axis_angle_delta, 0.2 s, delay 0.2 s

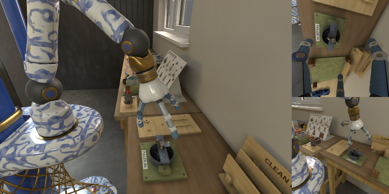R 479 -117 190, 34 -8 -94, 90 -27 35, 142, tips 0 -82 146, 71 41 147, -71 41 147. Base. Camera 400 -502 479, 5 89 -46, 100 -5 0

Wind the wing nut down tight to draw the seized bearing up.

done
